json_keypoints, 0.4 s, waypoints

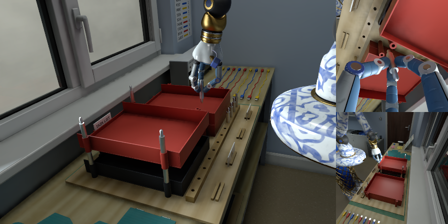R 445 -12 222, 20 0 -98, 98 0 20, 8, tips 0 -12 145, 12 6 146, -10 5 146. Base. Camera 185 745 519, 41 -81 -42, -90 -42 -8
{"arm": {"points": [420.5, -11.8, 340.0, 431.0, -12.2, 219.6, 458.7, -12.1, 225.3], "thumb": [0.0, -12.0, 145.4], "index": [11.7, 6.4, 146.0], "middle": [-9.8, 5.3, 145.9]}, "base": [0.0, 0.0, 0.000]}

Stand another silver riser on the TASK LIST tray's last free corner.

{"arm": {"points": [433.3, -4.9, 329.6, 447.0, -4.9, 210.0, 466.7, -4.8, 213.9], "thumb": [0.0, 0.7, 138.4], "index": [-6.6, -3.5, 134.5], "middle": [7.5, -4.1, 134.7]}, "base": [0.1, 0.1, 0.000]}
